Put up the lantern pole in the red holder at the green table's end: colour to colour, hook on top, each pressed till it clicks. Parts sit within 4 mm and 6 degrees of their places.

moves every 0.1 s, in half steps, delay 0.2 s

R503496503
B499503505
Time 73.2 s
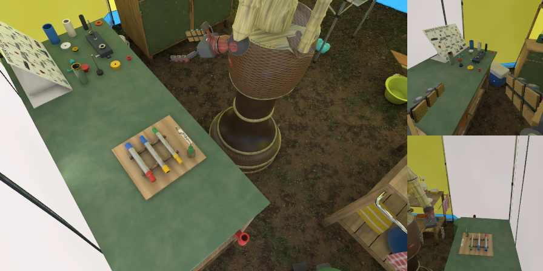C559 R479683471419542541544498590132e559558476

R501498502 B496512519
B492523536
R506496495 B489532550
B487537557
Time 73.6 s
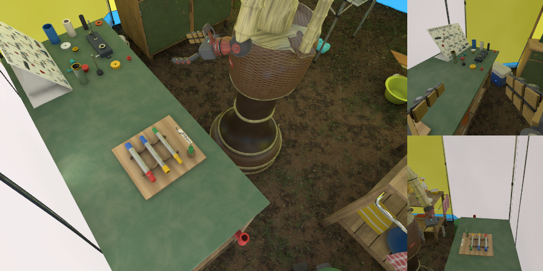C559 R482683465417542537540498592132e561558473

B487537558
B489533552
B492525540
B495515523
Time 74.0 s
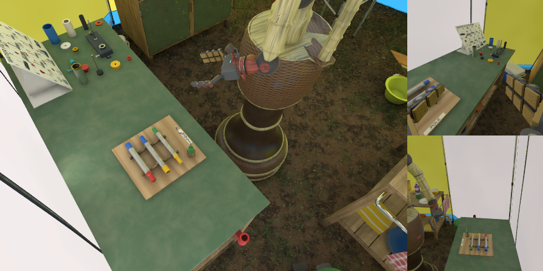C559 R503683430412541522523497597132e579558453

hold
hold
hold
hold
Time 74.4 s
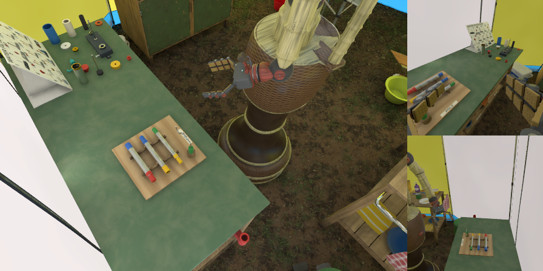C559 R507683425411542518519497598132e583558450

hold
hold
hold
hold
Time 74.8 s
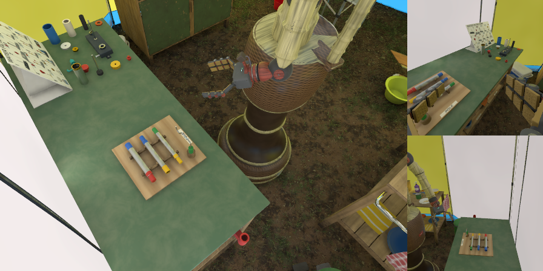C559 R507683424411542518519497598132e583558449

R488504492493502495460
R475514477486504491460
R461520465481506487460
R452522457477508483500
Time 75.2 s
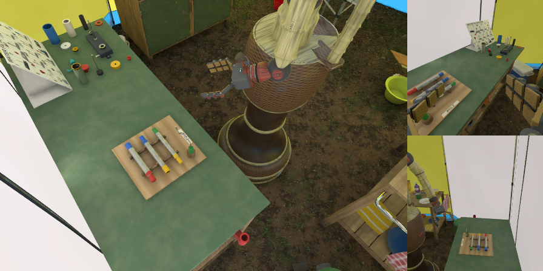C559 R504685422413545518520501598132e581558449

R446522451473508481500
R444520448472508480460
R444518448472508480460
R442518447472508480460
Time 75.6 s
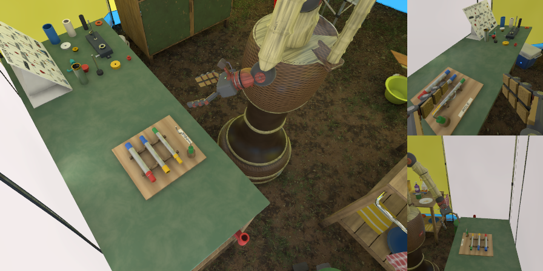C559 R492690411421559514528516595112e574559447

R442518447472508480460
R444520448469508480460
R445522447469508480460
R445524447470508481467
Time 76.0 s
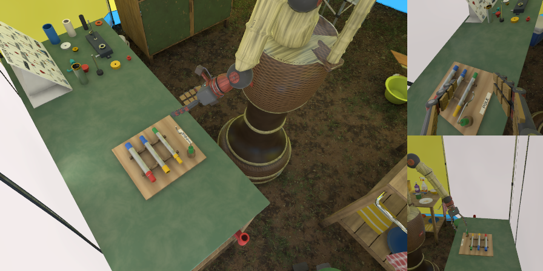C559 R481694400430571507537528589080e568560444

R444526448472508480500
R446528451472508480500
R448532450470508481500
R451534453470508481500
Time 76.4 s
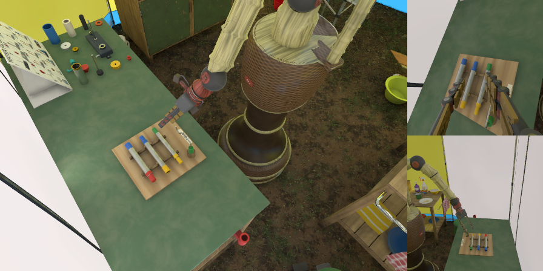C559 R468701388442581495548540578044e557563440

R451536453470508481500
R453540453470508481500
R457546458474508483500
R463550464478508484500
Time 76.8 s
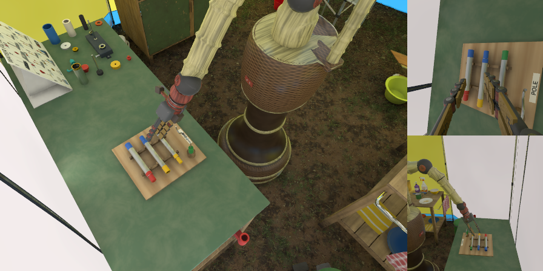C559 R456710375454586478561548563042e538569433

R472546474484506490500
R481536485489502494500
R495516494
R503502500497500500500
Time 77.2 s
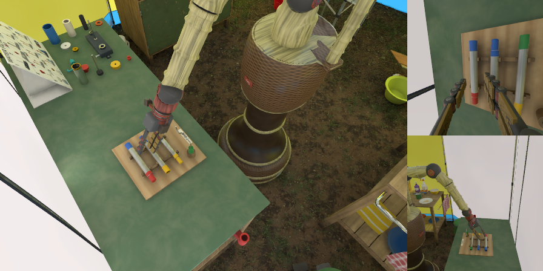C559 R448721369461587470568549555042e524575428

R505498503
hold
R501500502500500500493
R495514497
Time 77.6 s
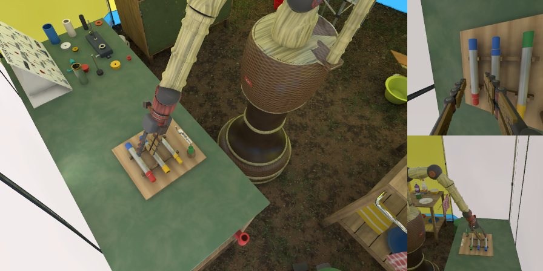C559 R448721368461587469568550554042e524576428

R486528493498500501500
R484536490
R484534490
R486528491
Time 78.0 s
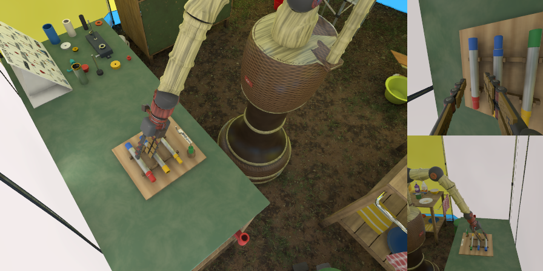C559 R446726367461587469568550554042e522579426

R492522494
R493518495
R495516497
R497510500
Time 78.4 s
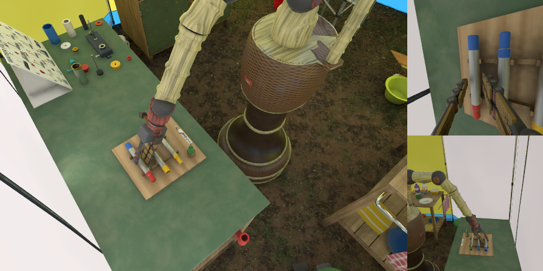C559 R442733364461587469568550554035e519588424

hold
R503498503
hold
R505498503500500500465
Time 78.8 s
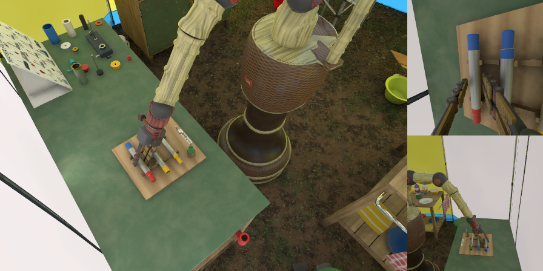C559 R441735363461586469567550554035e518590423

hold
hold
hold
hold
hold
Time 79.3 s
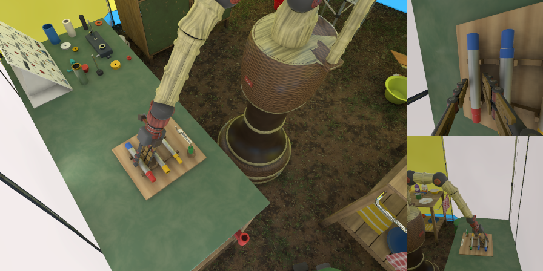C559 R442735363461587469568550554028e518589423

hold
hold
hold
hold
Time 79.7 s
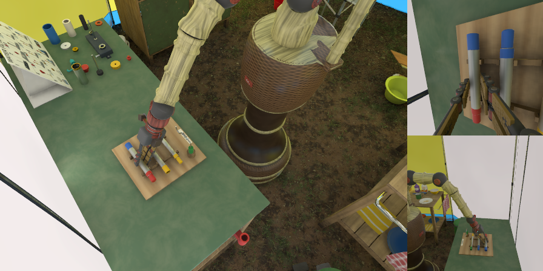C559 R442735363461587469568550554023e518589423

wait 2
R505494506
hold
R505494506
hold
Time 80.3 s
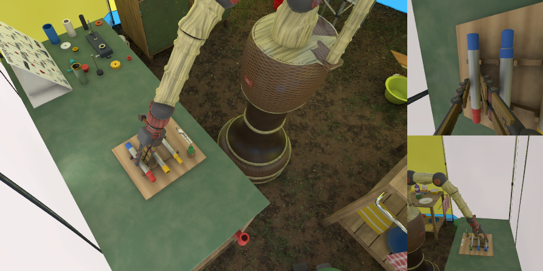C559 R442734364461587469568550554023e518589423

hold
R505472506501500502500
R508450503504498502500
R517442495511496506500
R531454486522494510500
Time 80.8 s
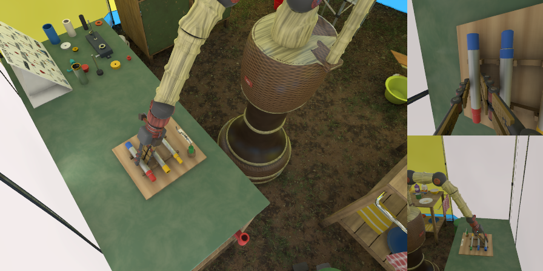C559 R442731364460586469567550555023e519584424

R546462473529492515500
R559468464531492518500
R569476460533492519500
R571478456533490519500
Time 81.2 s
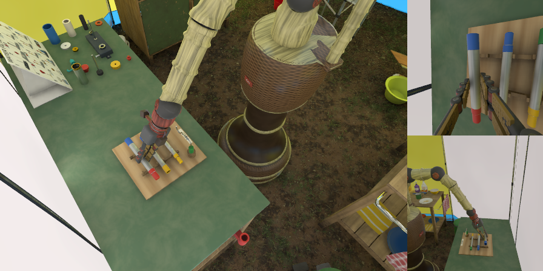C559 R448722360456587479561546564023e527580420

R574480454530488519500
R575482452528488520500
R578480450527488522500
R580478448528486523500
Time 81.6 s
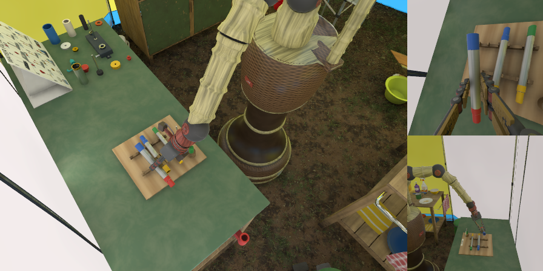C559 R465718349443582497548536580023e545581406

R581478447527486524500
R581478447524484524500
R583478446520484525500
R583478446518482527500
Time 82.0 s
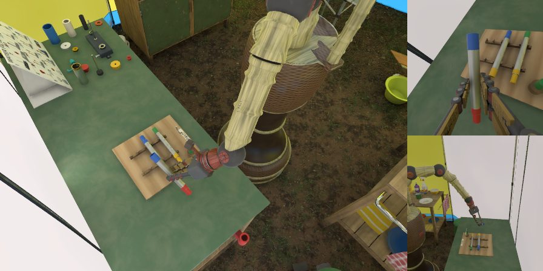C559 R480714339431572506536527589023e556584397

R583480446517480528500
R583482446514478528500
R583482446511478528500
R581482444510476529500
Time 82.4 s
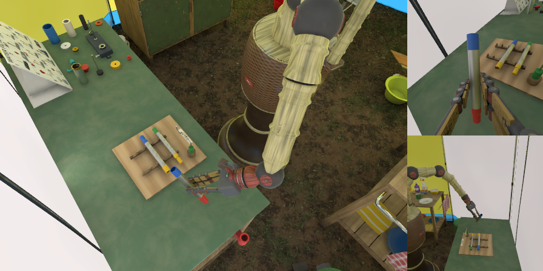C559 R501710325416554505517518597023e576593387

R580484446507474529500
R578482447505474527500
R577480448504474526500
R577482448503474527500
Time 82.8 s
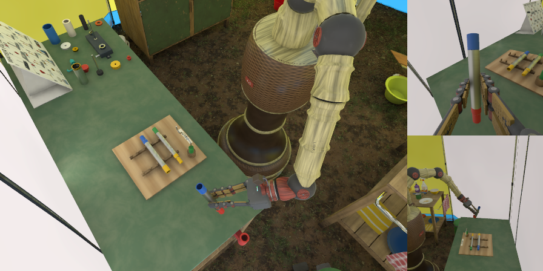C559 R519707312407535491496513599023e589601383

R574486451503472527500
R571490453503472527500
R562500459501474526500
R552512468501476523500
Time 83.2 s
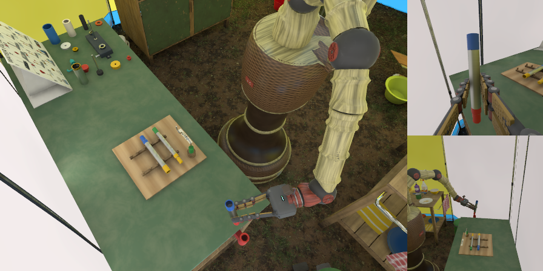C559 R535704300405516474474507596023e600609381

R532522479500480518500
R516526491501486513500
R504516499
R500502503
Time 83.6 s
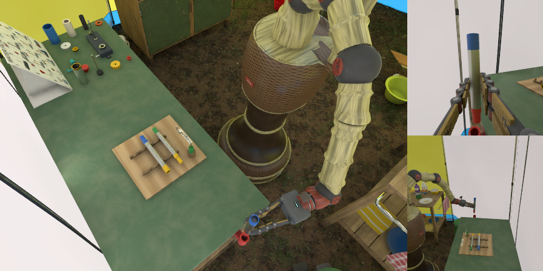C559 R545708294409502459459501591023e603620380

hold
R501496504500500500500
R500498503
R500508500498500501500
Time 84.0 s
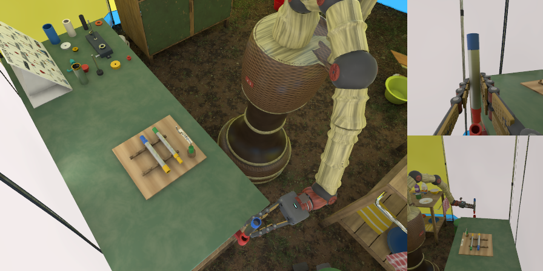C559 R545710294409501458458500591023e603620380

R500518497
R500526497
R500526500
R501526504
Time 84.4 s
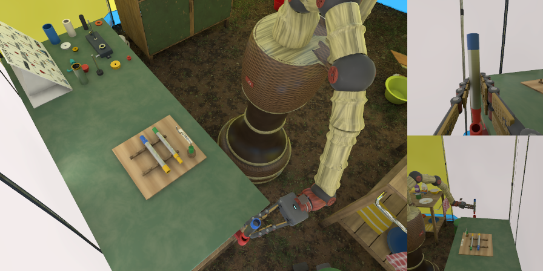C559 R545713293409500458458500591023e603626379

R501524504
R501524504
R500526503
R500526503
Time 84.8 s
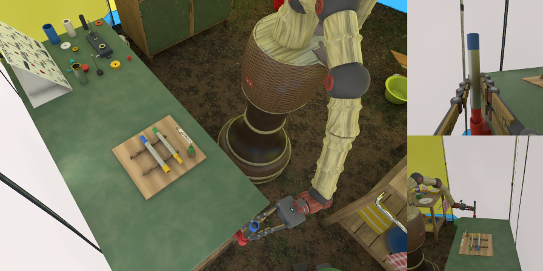C559 R545720293409500458458500591023e603632379

R500522503
R501520504
R500526506499498498500
R500526506
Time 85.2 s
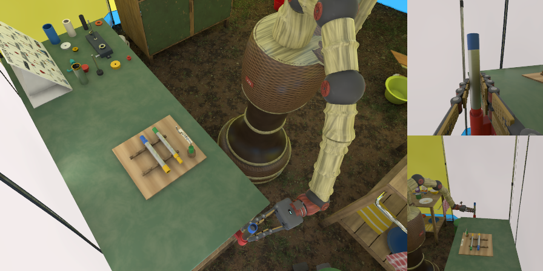C559 R545724292409499458458500591023e603637378

hold
hold
hold
R500510506
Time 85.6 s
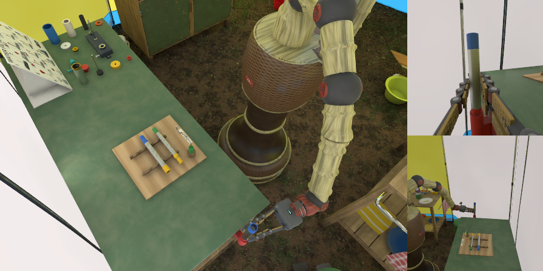C559 R545725292409497458458501591024e603640378

R500500506
R500494506
R500490506
hold
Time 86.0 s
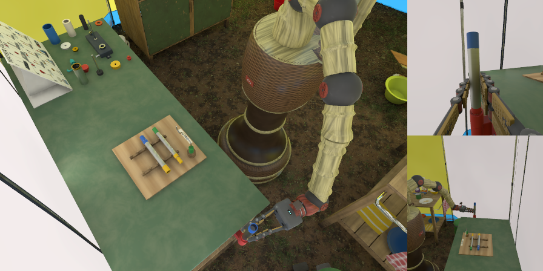C559 R545725292410498457457501590023e603638378

hold
R501490504500500500519
hold
hold
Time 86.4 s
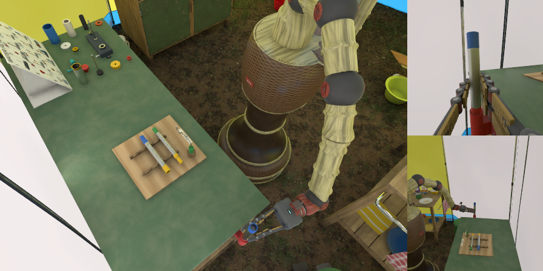C559 R545725292410499457457501590023e603636379

hold
hold
hold
hold
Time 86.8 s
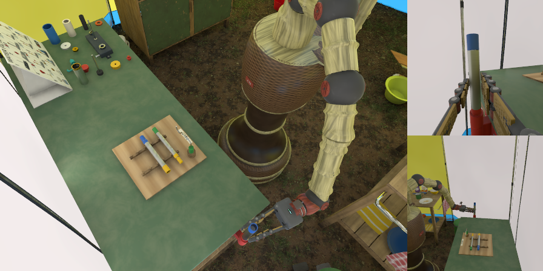C559 R545724293410499457457501590031e603635379

hold
hold
hold
hold
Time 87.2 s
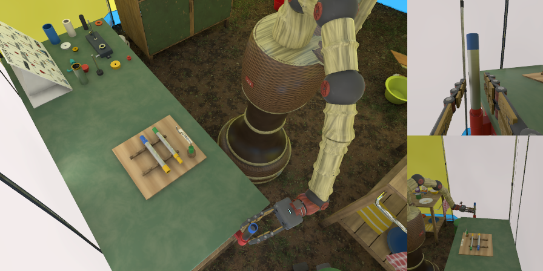C559 R545724293410499457457501590042e603636379

R500494503
R498494501
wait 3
R520496514
R541494525499502498500
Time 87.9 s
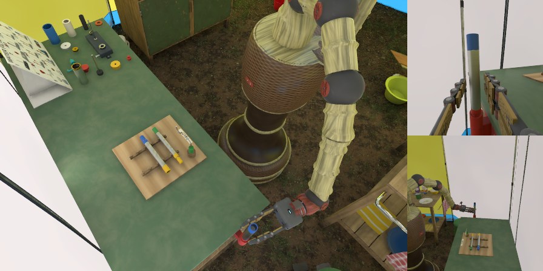C559 R545724292410499457457501590042e603636378

R549494534498504494500
R539492541495508488500
R516492558491514481500
R491488572489518478500
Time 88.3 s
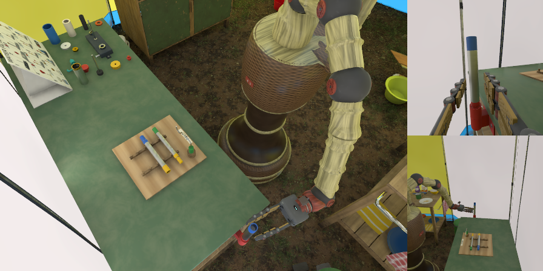C559 R553724298409502459459503591042e609631380

R467486580487520474500
R448484583488522471500
R435482581486524469500
R426484576488524471500e449438524
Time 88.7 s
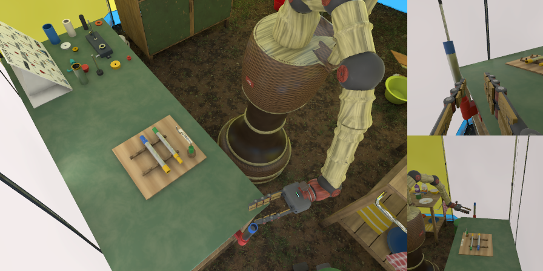C559 R551723311406513468470515594042e609621382

R418484570488524471500
R412484567486524472500
R410484561486524472500
R408486559488524471500
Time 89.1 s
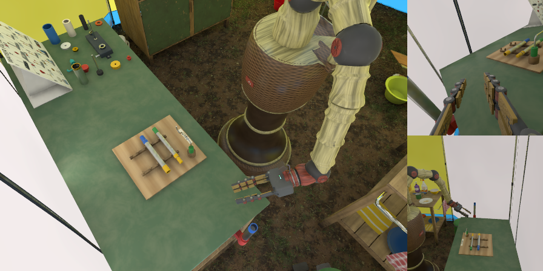C559 R535720326407532481490528595042e598605387

R406484556488522471500
R407486558488522471500
R408486559488522471500
R411486560486522472500
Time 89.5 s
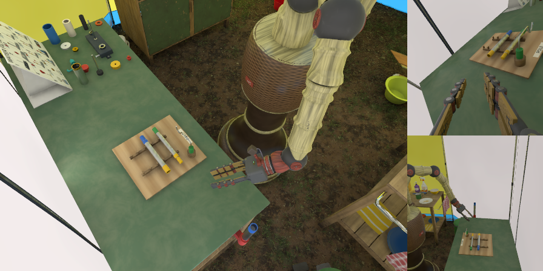C559 R512718340415552493515538591042e578588396

R413488561486522472500
R413488561488522471500
R412486564488522471500
R414486565488522471500
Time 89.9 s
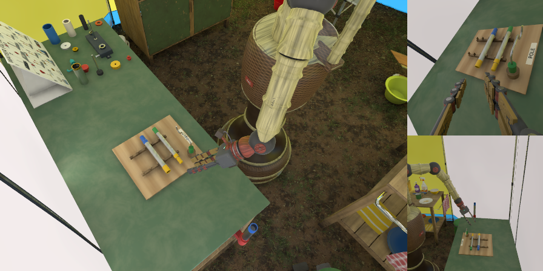C559 R495716351426567499535541584042e565580403

R415490567488522471500
R417494563486520472500
R424506556487520474500
R435516550490518477500
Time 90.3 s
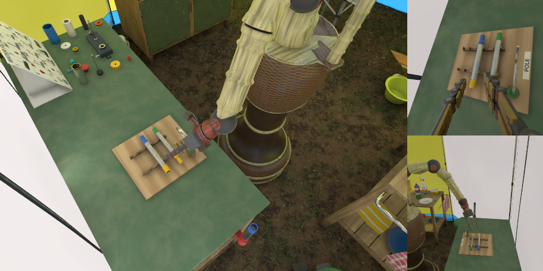C559 R473714366445583502560537571042e545570416

R451526532493514483500
R469528516495510488500
R487516509498504494500
R498502504
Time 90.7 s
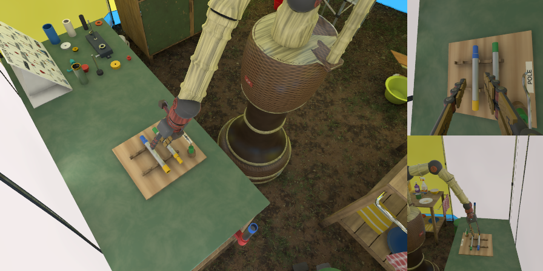C559 R460719375459591502573531561042e532572418

R503494503498500501500
hold
hold
hold
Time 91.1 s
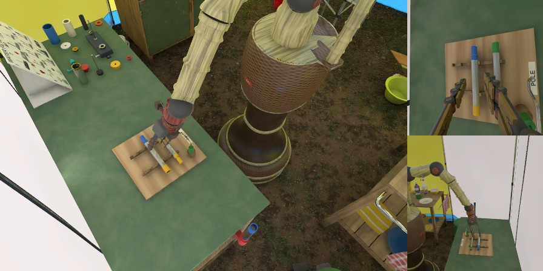C559 R459721375461592502574531560042e531573419

hold
R503498503
R503498503
hold
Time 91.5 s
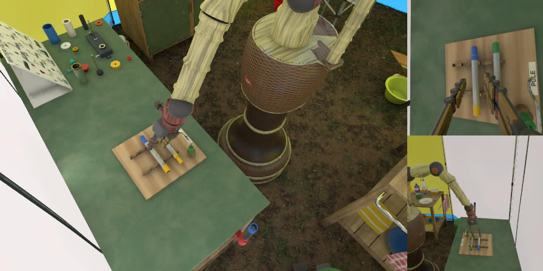C559 R458721375460592501574531559042e531573419

hold
R496514501500500500490
R489532499
R484542500
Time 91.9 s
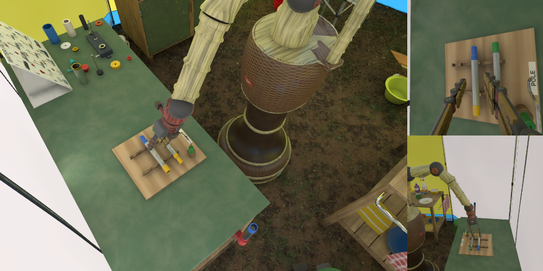C559 R458721375460592501574531559042e531573419

R483538502
R488530505
R491522505
R493518504
